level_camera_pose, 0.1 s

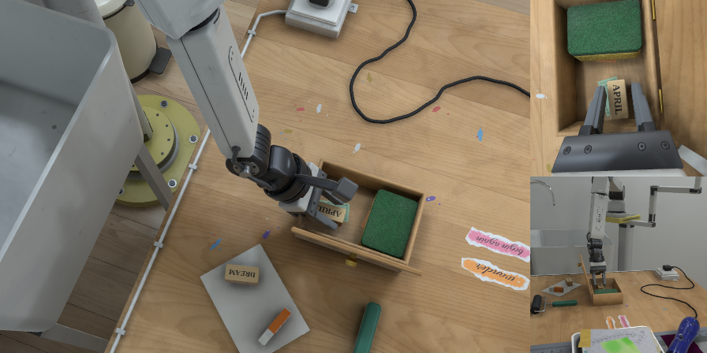R 97 806 253, 64 74 -21, -31 0 -95, 31. Camera 1600, 0 93 36, 100 0 0
R524701313564574479469500405031

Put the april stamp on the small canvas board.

R524704313
